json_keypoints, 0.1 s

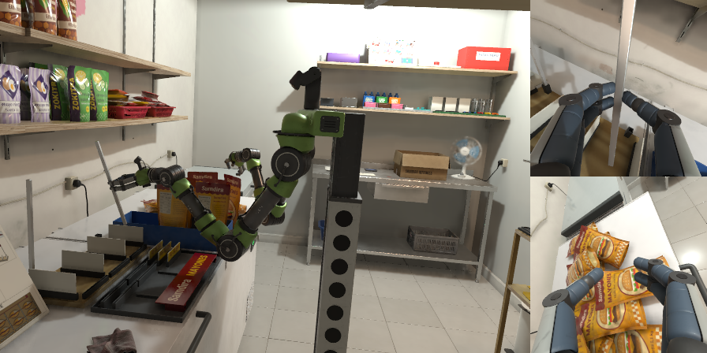R 451 -682 1104, 25 -74 -63, -90 6 -42, 42, tips 0 -30 146, 12 29 147, -12 29 147. L 757 141 1145, 91 30 -27, 35 -92 17, 6, tips 0 12 144, 12 -11 146, -12 -11 146. Base. Camera 14 1624 1477, 11 -98 -17, -99 -12 6
{"right": {"points": [420.9, -593.2, 1179.7, 478.7, -683.3, 1117.1, 422.5, -679.7, 1090.9], "thumb": [0.0, -30.1, 145.7], "index": [11.5, 28.9, 146.7], "middle": [-11.5, 29.2, 146.5]}, "left": {"points": [647.1, 105.1, 1177.8, 761.4, 129.1, 1147.2, 752.2, 153.1, 1142.9], "thumb": [0.0, 11.9, 143.9], "index": [11.5, -11.1, 146.2], "middle": [-11.5, -11.3, 146.0]}, "base": [0.0, 0.0, 0.000]}

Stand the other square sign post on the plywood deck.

{"right": {"points": [420.9, -593.2, 1179.6, 478.8, -683.3, 1117.2, 422.4, -679.7, 1090.8], "index": [11.5, 28.6, 146.7], "middle": [-11.5, 29.3, 146.5]}, "left": {"points": [697.2, 75.1, 1150.6, 816.4, 87.4, 1138.7, 812.6, 106.9, 1137.1], "thumb": [0.0, -8.0, 134.3], "index": [11.5, 5.8, 138.2], "middle": [-11.5, 5.7, 138.0]}, "base": [-0.1, -0.3, 0.000]}
